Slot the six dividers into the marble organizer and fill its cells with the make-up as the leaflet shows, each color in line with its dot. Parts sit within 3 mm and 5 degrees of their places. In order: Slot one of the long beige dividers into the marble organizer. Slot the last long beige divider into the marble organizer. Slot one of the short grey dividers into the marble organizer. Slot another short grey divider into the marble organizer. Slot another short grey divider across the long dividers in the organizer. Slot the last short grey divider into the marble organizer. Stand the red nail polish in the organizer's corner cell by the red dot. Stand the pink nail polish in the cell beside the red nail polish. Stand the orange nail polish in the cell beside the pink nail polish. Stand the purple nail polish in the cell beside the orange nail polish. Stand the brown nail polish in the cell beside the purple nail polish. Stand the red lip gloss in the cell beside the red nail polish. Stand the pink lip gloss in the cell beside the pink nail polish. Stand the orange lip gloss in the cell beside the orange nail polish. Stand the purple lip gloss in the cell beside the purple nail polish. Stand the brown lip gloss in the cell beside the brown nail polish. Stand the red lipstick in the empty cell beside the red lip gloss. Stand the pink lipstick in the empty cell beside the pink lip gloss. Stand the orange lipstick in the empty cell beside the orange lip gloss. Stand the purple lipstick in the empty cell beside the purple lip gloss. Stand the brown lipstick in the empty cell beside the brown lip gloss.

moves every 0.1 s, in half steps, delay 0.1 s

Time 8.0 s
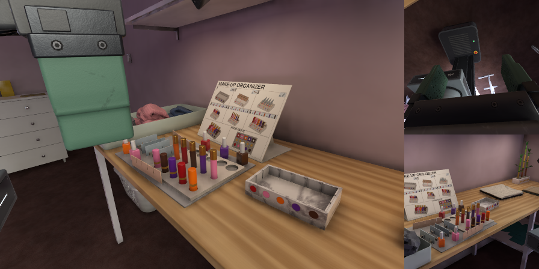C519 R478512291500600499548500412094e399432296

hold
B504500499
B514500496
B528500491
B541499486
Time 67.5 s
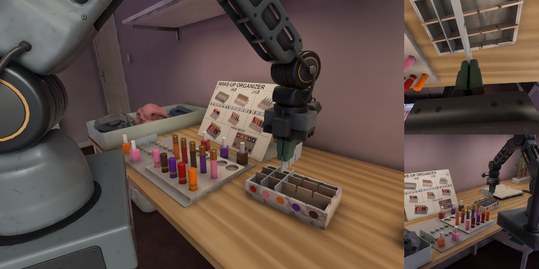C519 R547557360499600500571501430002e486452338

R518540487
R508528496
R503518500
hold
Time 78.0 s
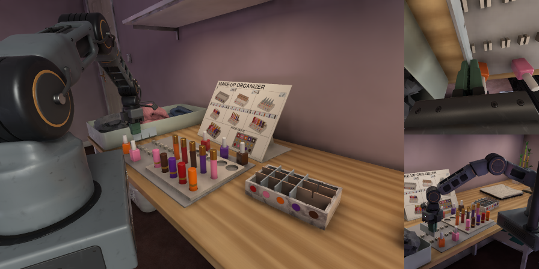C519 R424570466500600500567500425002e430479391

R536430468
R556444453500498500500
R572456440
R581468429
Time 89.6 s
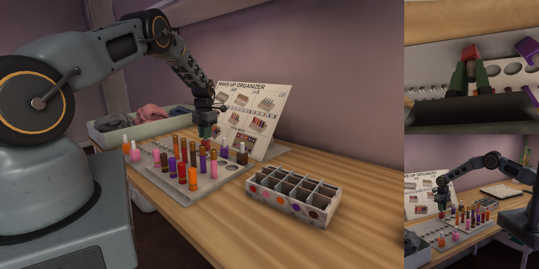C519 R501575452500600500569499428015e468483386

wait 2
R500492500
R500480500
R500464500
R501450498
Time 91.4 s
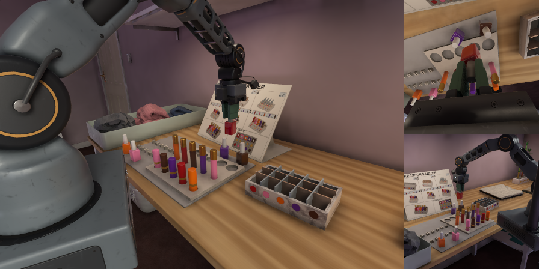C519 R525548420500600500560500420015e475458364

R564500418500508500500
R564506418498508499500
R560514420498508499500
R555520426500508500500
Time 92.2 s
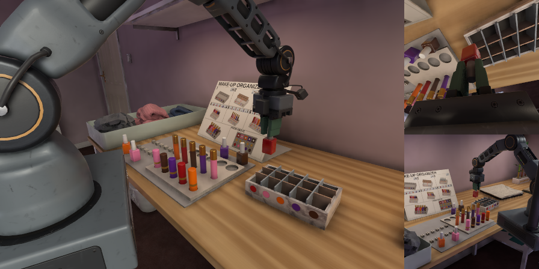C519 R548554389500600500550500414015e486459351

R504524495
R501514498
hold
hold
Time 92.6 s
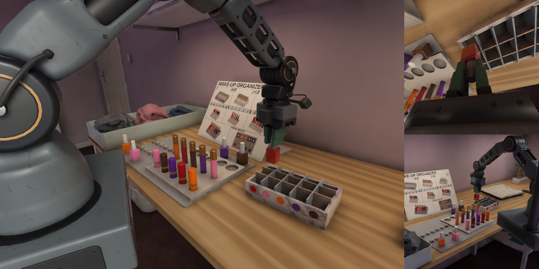C519 R549559387500600499549499413015e489461351

hold
R500508500
R500520500
R500534500
R500542500
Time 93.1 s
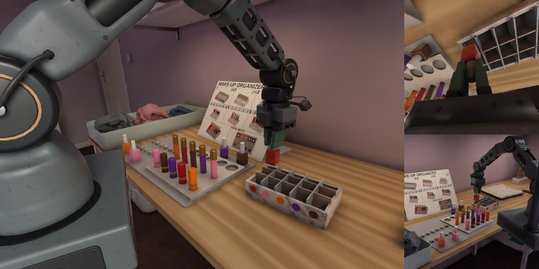C519 R549561387500600499549499413015e489462352

R500542500
R500538500
R500528500
R500520500
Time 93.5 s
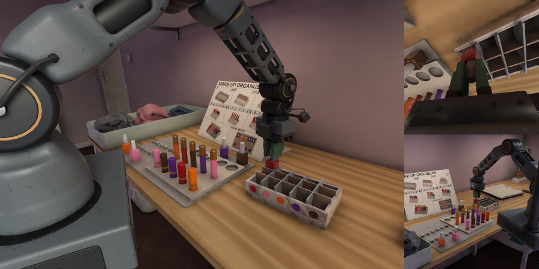C519 R549570387500600499549499413015e492467353

R500512500
R498508499
R500504500
hold
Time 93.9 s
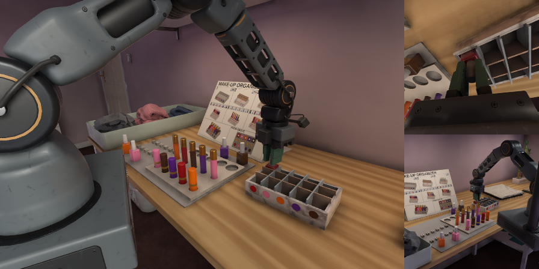C519 R549573387500600500549499413015e493468354

hold
R500502500500500500515
hold
hold
hold
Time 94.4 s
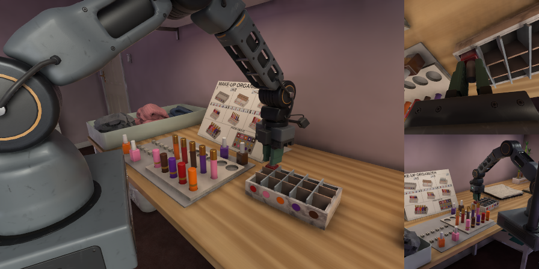C519 R549573387500600499549499413020e493468354

hold
hold
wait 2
R500490500
R500480500
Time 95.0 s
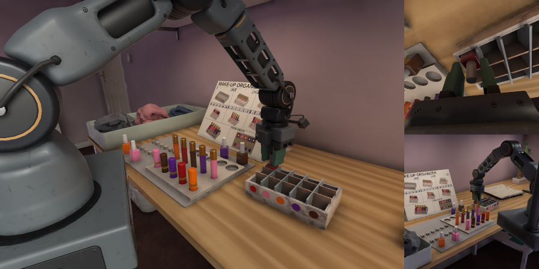C519 R549573387500600499549499413030e493469354

R497466500
R494460501500498500500
R481462508500492500500
R465470515500486500500
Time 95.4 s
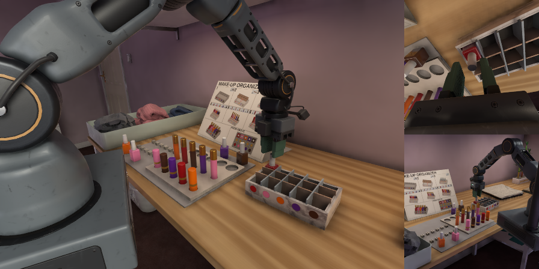C519 R548566387501600500550499414030e491465353

R441476525500480500500
R424482531500476500500
R410486535499472502500
R402490539500470503500
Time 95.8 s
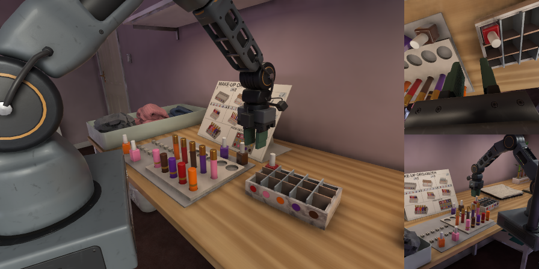C519 R535561393501600500563499422030e483458354

R398492541502468501500
R396494542500468500500
R396494542500468500500
R398496541499468502500
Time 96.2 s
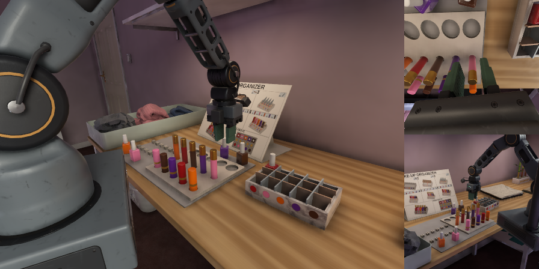C519 R513560402501600500579499439030e472451357

R398496541500468503500
R396496542502468501500
R396496542500468500500
R396498539500468500500
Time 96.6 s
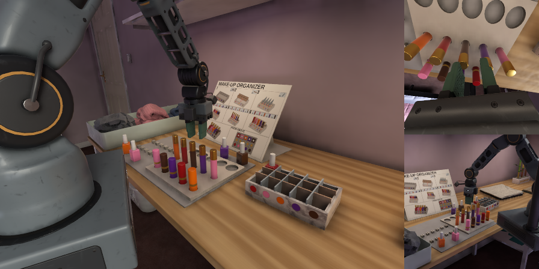C519 R491559411501600500592499460030e462448360

R398496541502468501500
R396496542500468503500
R396496542499468502500
R396498542500468500500
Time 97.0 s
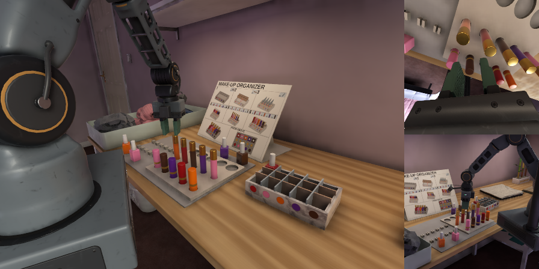C519 R469558420500600500598499483030e452447363

R396500542502468501500
R399502542502468501500
R403506540499470502500
R410510538499472502500
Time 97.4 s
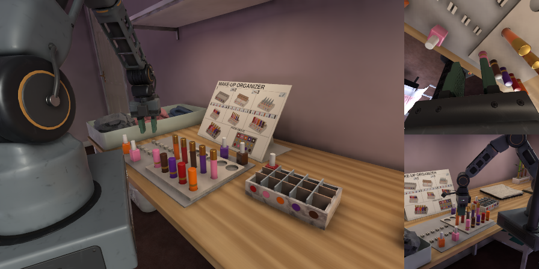C519 R448558429501600500600499506030e442448367

R425514532502476501500
R443518523502482501500
R462522515502488501500
R478524511
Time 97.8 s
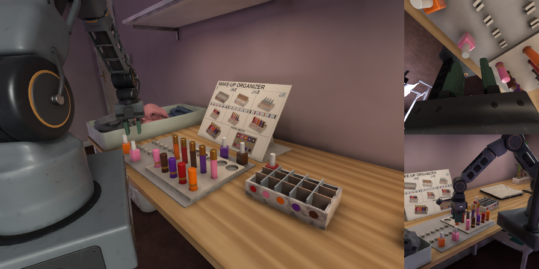C519 R433562435501600500598499522030e435452372

R492522504
R497514500500500500500
hold
hold
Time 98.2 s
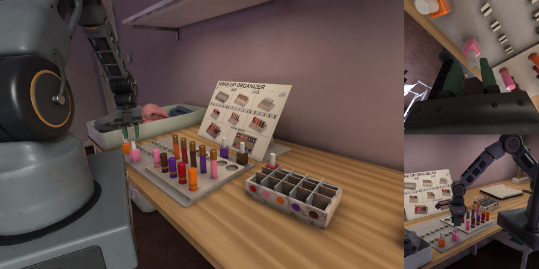C519 R431566435501600500597500523030e433455375

R502500501
hold
R500502500
R500510500
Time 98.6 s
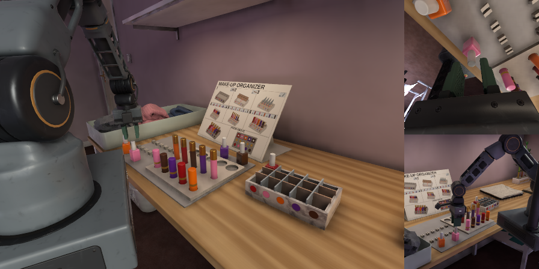C519 R431566436500600500597500523030e433455375

R501522498
R500534500
R500540500
R500532500
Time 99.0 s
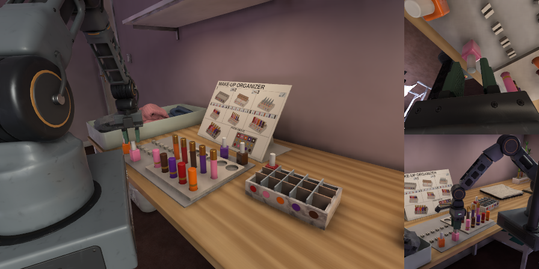C519 R431571435500600500597500523030e433457377

R501520498
R501508498
R500504500
hold
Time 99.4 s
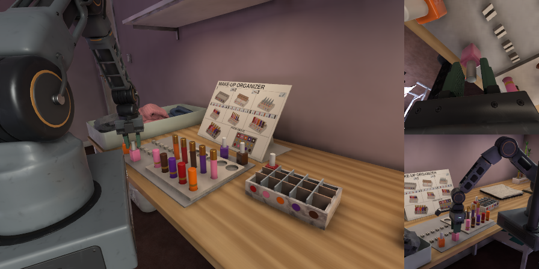C519 R431575435500600500597500523030e433460380

hold
R500500500500500500470
hold
hold
hold
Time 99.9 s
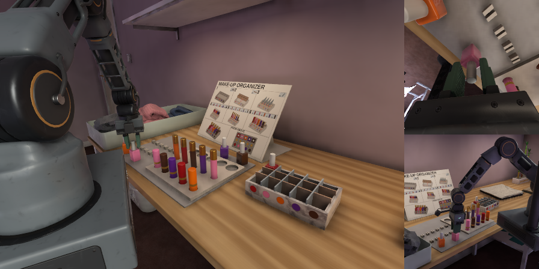C519 R431575436500600500597500523024e433460380

hold
hold
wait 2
R501490498
R501480498
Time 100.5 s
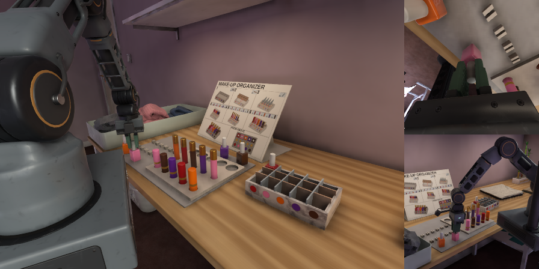C519 R431575435500600500597500523015e433460380

R500462500
R500448500
R501432498
R505422497
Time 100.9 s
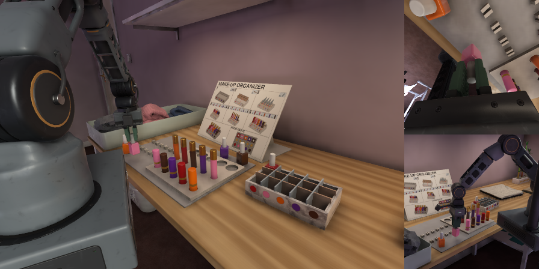C519 R431566435500600500597500523015e433456376

R520424491
R538432485
R560442474
R579452466
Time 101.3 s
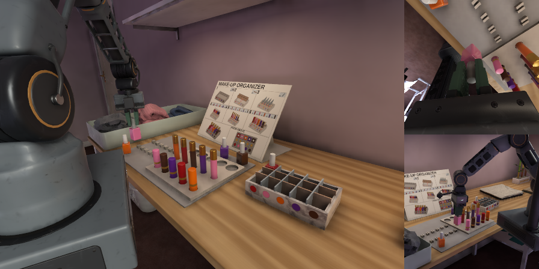C519 R437551433500600500597500523015e435448368

R591466460500498500500
R597476460
R598486458
R599492457
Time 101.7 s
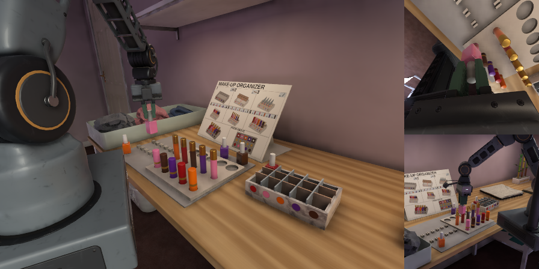C519 R456544425500600500597500524015e442442359

R600496455
R601496458
R601498458
R601498458498498499500
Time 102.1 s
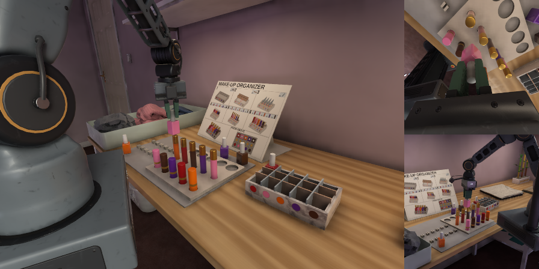C519 R477543416500600500597500524015e450441354

R599498457
R601498458
R601498458
R602498456
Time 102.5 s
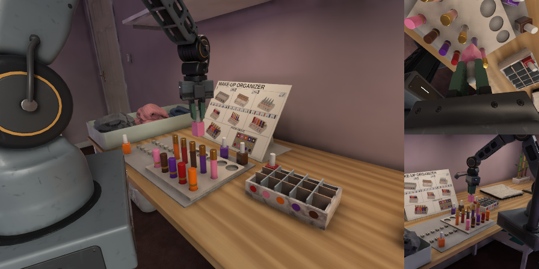C519 R498542406500600500597500525015e457441351

R602498456
R601498458
R601498458
R599498457
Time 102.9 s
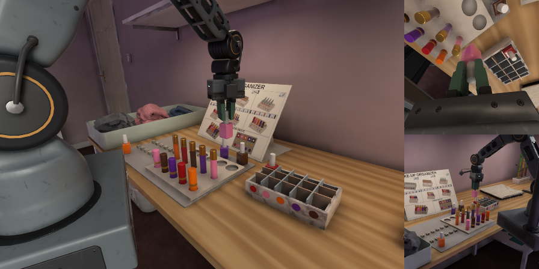C519 R519542397500600500597500525015e466444349

R601500458
R600504460500498500500
R594508460
R587512462
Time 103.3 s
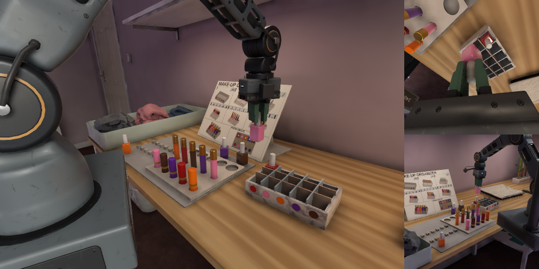C519 R540542388499600500597501526015e477449347

R571516470500500497500
R554520477
R535522485
R523522490
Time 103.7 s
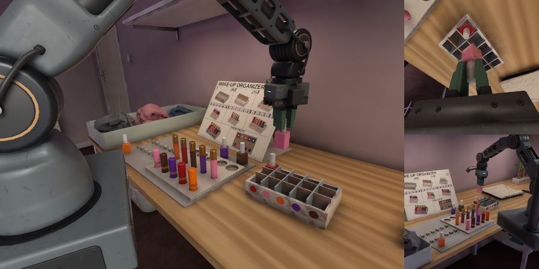C519 R554546382500600499597500526015e486456346

R511518496
R503512500
R500506500
hold
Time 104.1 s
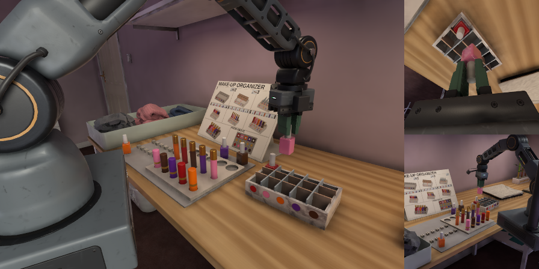C519 R556549381500600499597500526015e489459347

R500500500
hold
R499500502
R500508500
R500520500
R500538500
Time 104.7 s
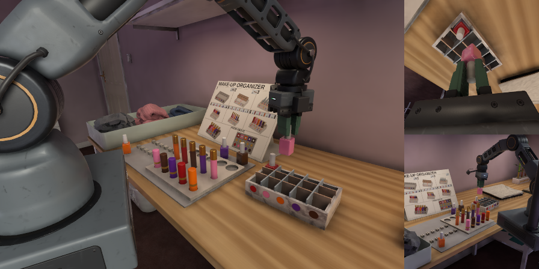C519 R556550381500600499597500526015e489459347

R498550499
R498560499
R500564500
R500560500
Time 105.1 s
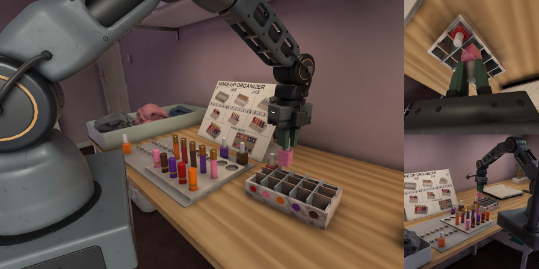C519 R556560381500600499597500526015e492463348

R500550500
R500536500
R500524500
R500514500
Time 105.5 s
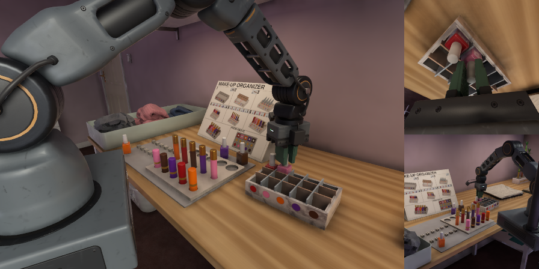C519 R556571381500600499597500526015e496469350

R500510500
hold
hold
R500502500500502500515
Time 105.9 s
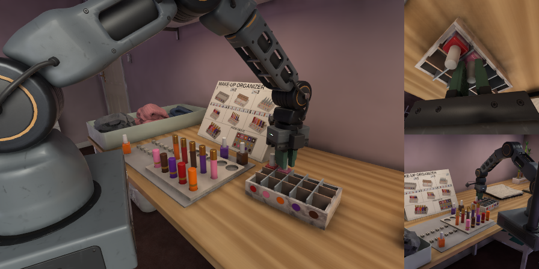C519 R556573381500600499597500526015e496470351

hold
R500502500500500500500
hold
hold
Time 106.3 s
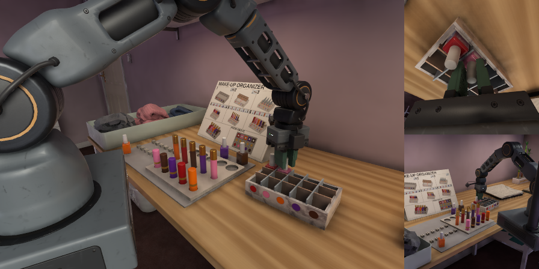C519 R556573381500600500597500525023e496470351

hold
hold
hold
R500490500
R500480500
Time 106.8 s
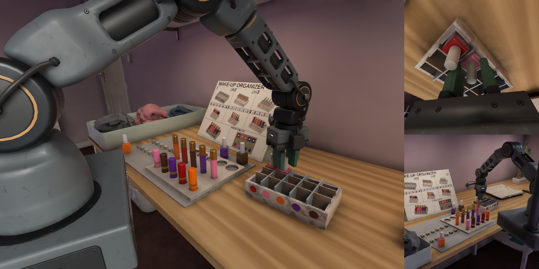C519 R556574381500600499597500525030e496471351

R498468499
R496460502
R484462507
R468470518500502500500
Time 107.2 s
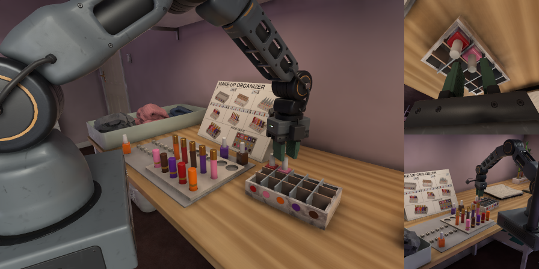C519 R555566381500600500597500525030e494467350

R447478527500504500500
R433482536500504500500
R418486544500504500500
R407490548499504502500
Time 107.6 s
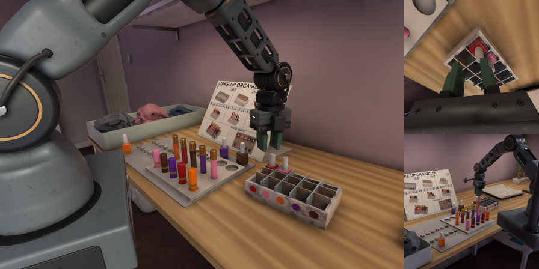C519 R544562388501600500597499523030e488460351

R403492550499506502500
R403494550
R404496551502504501500
R404496549502506501500
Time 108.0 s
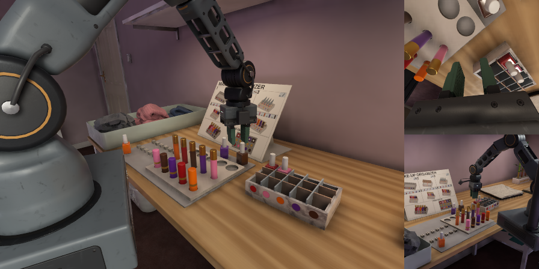C519 R523560398500600499598500520030e477454355

R404496549
R403496550500504500500
R404498551500506500500
R404498551502506501500
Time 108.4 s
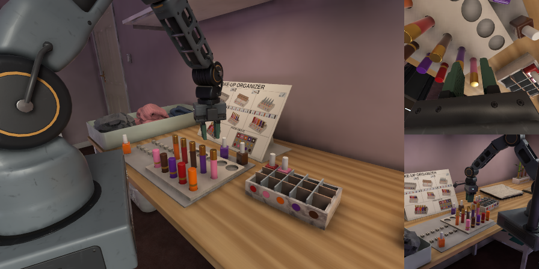C519 R505559408501600499599499517030e467450360

R403498550500504503500
R403496550499504502500
R404496551500504500500
R404496551502506501500
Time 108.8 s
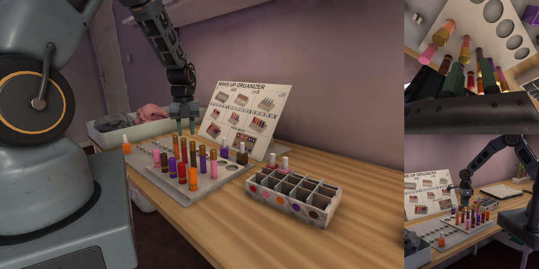C519 R482559420501600499599499512030e458449364

R404498551502506501500
R404498551
R404498551500504500500
R403496550502506501500
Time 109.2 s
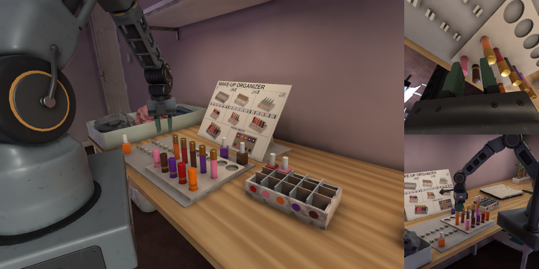C519 R462558431501600500600499509030e448450369

R403498550502506501500
R406498550
R406500550499504502500
R406502550499506502500
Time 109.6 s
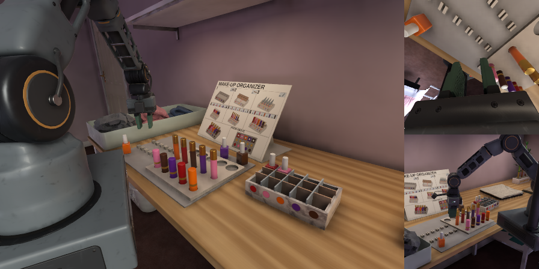C519 R444558440501600500600499506030e439454374

R410508548
R416512543502504501500
R433516536
R447518527502502501500
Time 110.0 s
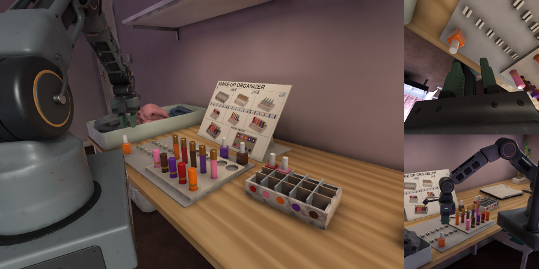C519 R423560452501600500600499502030e430461380

R468522518
R481524511
R492520504
R499512502
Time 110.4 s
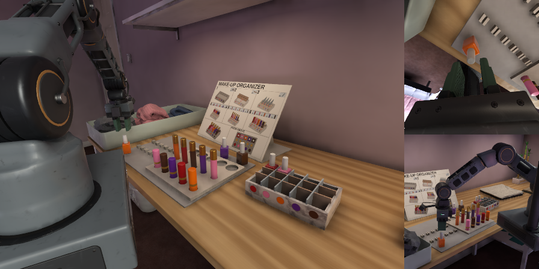C519 R416565455500600500600500501030e426467384

R501506498
R501502498500502500500
hold
hold
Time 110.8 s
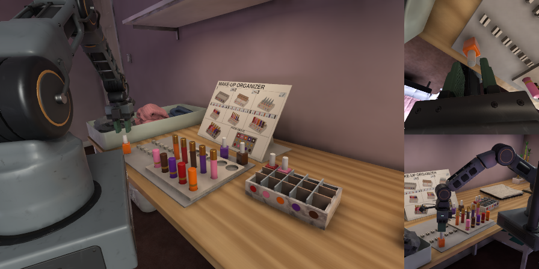C519 R416566455500600500600500500030e426468385

R500512500
R500524500
R500536500
R500538500
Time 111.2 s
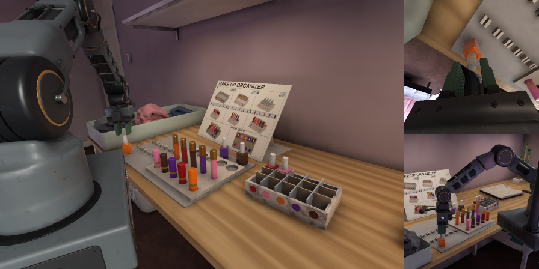C519 R416568455500600500600500500030e426469386

R501532498
R500520500
R500510500
hold
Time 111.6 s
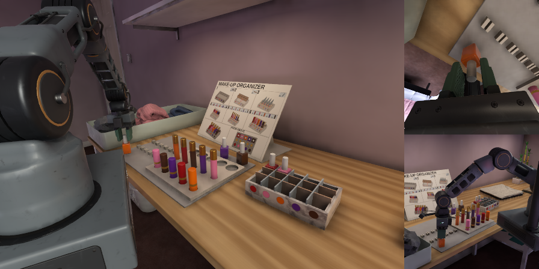C519 R416575455500600500600500500030e426473388

hold
hold
R500498500500500500470
hold
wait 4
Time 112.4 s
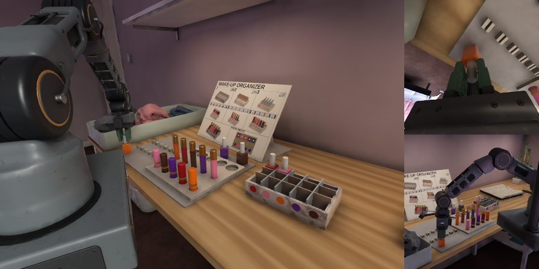C519 R416575455500600500600500500016e426473388

hold
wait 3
R501492498
R501480498
R500460500
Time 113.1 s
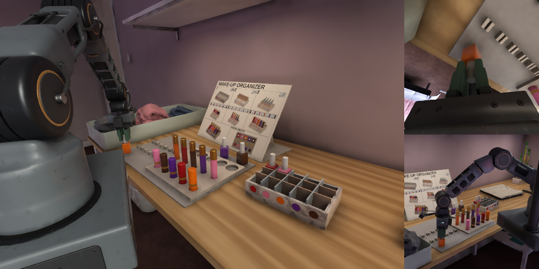C519 R416574455500600500600500500015e426473388

R500444500
R503428500500498500500
R509420495500496500500
R524422486500494500500
